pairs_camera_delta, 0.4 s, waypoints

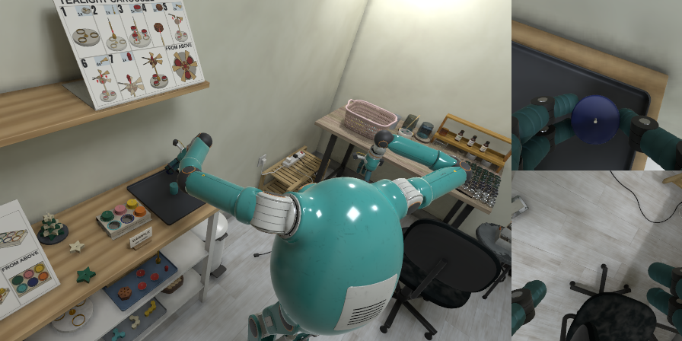R 470 36 1439, -13 68 72, 20 -70 69, 84, tips 0 -51 145, 12 50 146, -12 50 146. L -380 -19 1473, -70 43 57, 33 -51 80, 29, tips 0 24 145, 12 -23 147, -12 -23 147. Base. Camera 1807, 17 -78 -60

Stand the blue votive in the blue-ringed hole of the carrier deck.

R: position x=+0 y=+0 z=-1 rotation rx=+0.0 ry=+0.0 rz=+0.0 grip=-1 thumb thumb_x=+0 thumb_y=+0 thumb_z=+0 index index_x=+0 index_y=+0 index_z=+0 middle middle_x=+0 middle_y=+0 middle_z=+0 | L: position x=-59 y=+34 z=-124 rotation rx=-8.0 ry=+14.8 rz=+13.2 grip=-15 thumb thumb_x=+0 thumb_y=-11 thumb_z=-3 index index_x=+0 index_y=+8 index_z=-2 middle middle_x=+0 middle_y=+8 middle_z=-2 | base forward=+0 left=+0 turn_left=+0.0
